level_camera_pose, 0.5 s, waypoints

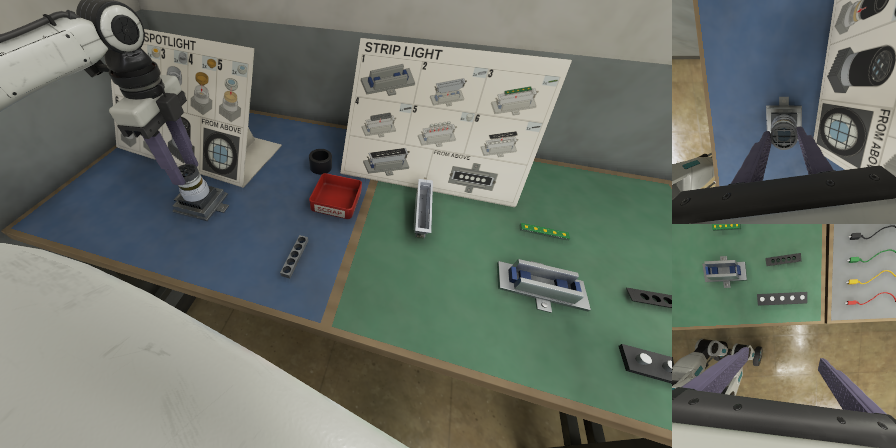R 503 240 -25, 0 100 0, 88 0 -47, 128. L -317 395 478, 0 100 0, 16 0 99, 47. Base. Head 28 50. Camera 496, 0 77 64, 100 0 0
R626560244500600500588500453128 L421599370500600500516500599047 B500500500 E500500

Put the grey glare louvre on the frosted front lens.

L421600370500600500516500599065 E498500
